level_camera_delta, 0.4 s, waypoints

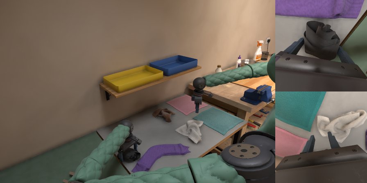R 393 723 1142, 0 100 0, -26 0 -97, 44. L -109 839 846, 0 100 0, -69 0 -72, 110. Camera 856, -3 43 90, 100 6 0

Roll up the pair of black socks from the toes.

R499500500500500500500 L500500500499500500490
